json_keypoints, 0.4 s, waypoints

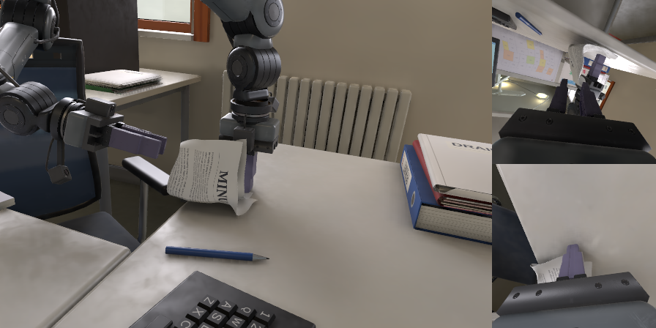R 509 54 13, 1 1 -100, 100 -10 1, 0. L 372 -33 95, 98 9 -20, -12 98 -16, 26. Base. Camera 599 -557 291, -14 92 -36, 98 18 7
{"right": {"points": [508.0, 52.0, 133.2, 499.4, 54.6, 13.1, 519.3, 52.6, 13.3]}, "left": {"points": [255.2, -43.1, 119.0, 369.6, -10.3, 91.4, 375.0, -55.2, 98.7]}, "base": [0.0, 0.0, 0.000]}

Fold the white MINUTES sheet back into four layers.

{"right": {"points": [506.7, 51.4, 129.7, 498.3, 54.3, 9.6, 518.2, 52.4, 9.9]}, "left": {"points": [223.0, -39.8, 117.5, 338.4, -6.3, 93.6, 342.9, -54.7, 97.2]}, "base": [-0.1, -0.1, -0.001]}
